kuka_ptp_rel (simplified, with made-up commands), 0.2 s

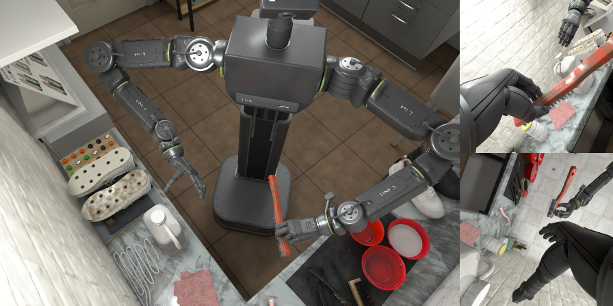R joints 51 85 -91 139 -39 -19 28, 421 -199 326, 91 0 -42, 0 100 0, 81, tips 13 -19 99, 18 97 99, 4 98 100, -10 98 98, -23 94 81. L joints 98 59 -121 111 -21 17 97, 482 119 338, 14 -40 -90, -31 85 -43, 14, tips 16 -26 105, 20 -51 105, 6 -52 105, -9 -36 47, -18 -35 43. Torso joints 862. Base. Camera 766 18 1271, -48 -10 -87, -21 98 0

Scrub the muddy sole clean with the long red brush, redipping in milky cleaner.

R: PTP_REL {A1 -0.02, A2 0.06, A3 -0.04, A4 0.19, A5 0.04, A6 -0.14, A7 -0.14}
L: PTP_REL {A1 0.07, A2 0.16, A3 -0.05, A4 0.19, A5 -0.06, A6 -0.04, A7 -0.01}
L: GRIP(0.0)
SET_base({forward 14.6, left -38.1, turn_left -6.87})
